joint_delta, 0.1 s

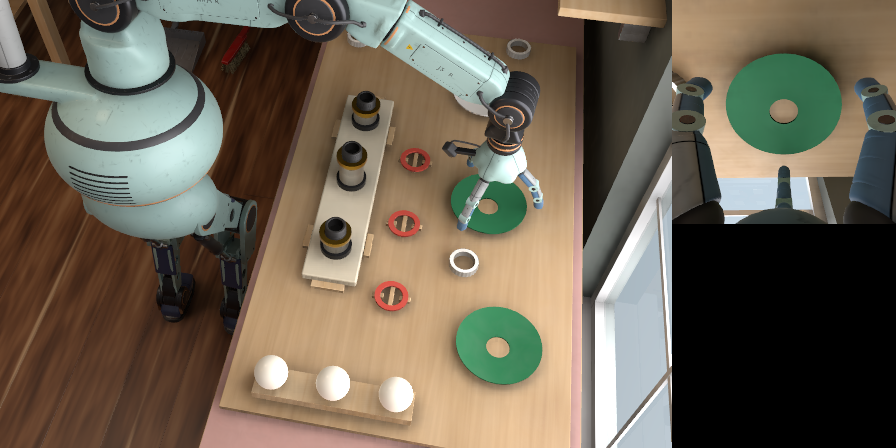R joints 93 77 40 8 63 -68, -72 -699 44, 0 0 -100, 87 -49 0, 142, tips 0 -89 142, 77 44 143, -77 44 142. Torso joints 283. Base. Camera -1001 -625 1187, 57 14 -81, 23 -97 -1

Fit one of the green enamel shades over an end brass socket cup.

R498513495501491500500t500500500i500500500m499500501
